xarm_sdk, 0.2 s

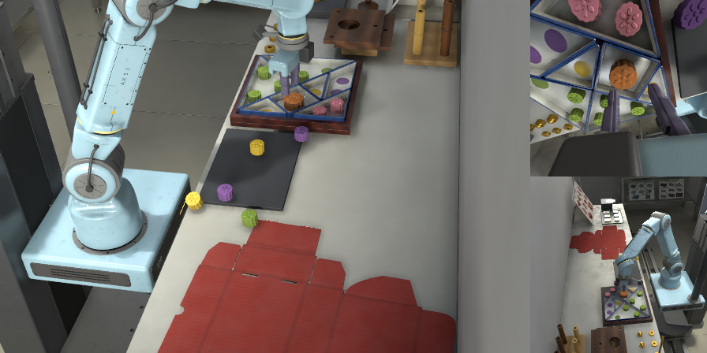R 438 263 80, 0 1 -100, -27 -96 -1, 38. Camera 694 -1077 942, -19 75 -64, 98 20 -6
arm.set_servo_cartesian([438.3, 262.9, 79.7, -179.6, 0.4, -15.4])
arm.set_gripper_position(445)

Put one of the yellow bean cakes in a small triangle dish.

arm.set_servo_cartesian([422.6, 217.3, 83.6, -179.7, 0.4, -17.1])
